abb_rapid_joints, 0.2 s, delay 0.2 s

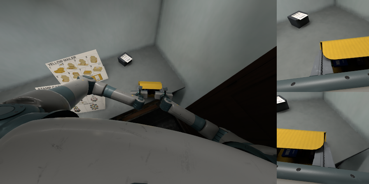R joints 17 30 -66 106 -24 -62 76, 564 -110 115, 80 9 -59, 8 -100 -4, 1. L joints 43 22 -105 104 -14 -92 113, 541 79 117, 80 11 -59, 16 -99 3, 1. Torso joints 930. Base. Camera 116 11 875, 44 8 -89, 18 -98 0
T_ROB_R: MoveAbsJ [16.7,29.8,-65.5,106.4,-23.6,-62.0,75.7], vmax, fine, tool0;
T_ROB_R: g_MoveTo 1.5;
T_ROB_L: MoveAbsJ [43.4,21.7,-105.1,104.3,-14.0,-92.3,112.6], vmax, fine, tool0;
T_ROB_L: g_MoveTo 1.5;
Set_torso [930.2];
Set_base [0.0,0.0,0.0];

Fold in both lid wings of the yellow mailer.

T_ROB_R: MoveAbsJ [16.8,29.8,-65.5,106.5,-23.4,-62.1,75.6], vmax, fine, tool0;
T_ROB_R: g_MoveTo 41.5;
T_ROB_L: MoveAbsJ [43.4,21.7,-105.1,104.3,-13.8,-92.2,112.6], vmax, fine, tool0;
T_ROB_L: g_MoveTo 0.0;
Set_base [0.2,0.0,0.0];
